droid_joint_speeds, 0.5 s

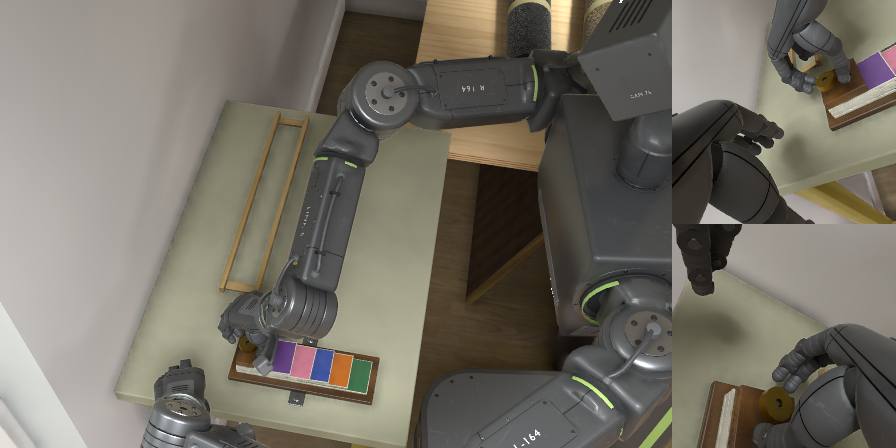R joints 101 -9 -118 75 75 -81 121, 546 76 55, 0 0 -100, 83 -56 0, 35, tips 12 16 104, 20 63 105, 5 63 105, -9 34 53, -18 33 46. L joints 87 44 -95 68 128 -62 -65, 598 197 88, 0 -7 -100, -20 98 -7, 81, tips 13 10 103, 18 -89 104, 3 -90 105, -11 -90 102, -24 -88 86. Torso joints 666. Base. Camera 414 655 1117, 1 -60 -80, -100 -3 1

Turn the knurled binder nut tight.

[-0.05, 0.55, 0.12, 0.55, -0.54, 0.84, -1.21, 0.57, 0.000, 0.000, 0.000, 0.000, 0.000, 0.000, 0.000, 0.000, 0.000, 0.000, 0.000, 0.004, -0.001, 0.001, 0.002, 0.00, 0.00, 0.00, 0.00, 0.00, 0.00, 0.00, 0.00, 0.000, 0.000, 0.000, 0.000, 0.000, 0.000, 0.000, 0.000, 0.000, 0.000, 0.000, 0.000, 0.000, 0.000, 0.000, -0.001, 0.000, 0.000, 0.000]
